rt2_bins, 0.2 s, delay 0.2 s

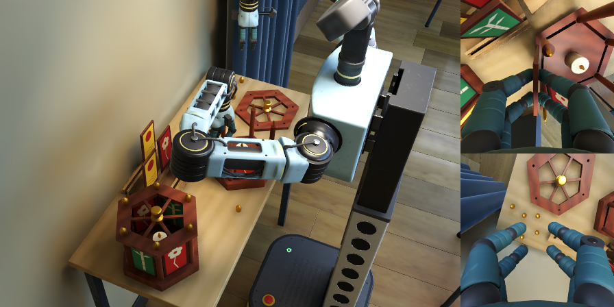R 443 -323 245, 0 0 -100, -43 90 0, 28, tips 19 -22 131, 19 22 131, -19 21 131, -19 -22 131. L 371 77 176, 1 1 -100, -48 -88 -2, 0, tips 18 6 130, 19 -9 131, -19 -9 130, -19 6 130. Base. Camera -65 1085 1285, 25 -64 -73, -92 -39 2

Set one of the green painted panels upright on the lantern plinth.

0 128 128 128 128 128 128 191 128 128 128 128 128 128 128 128 128 128 128 128 128 128 128 128 128 128 255 128 128 128 128 128 128 128 128 128 128 128 128 128 128 128
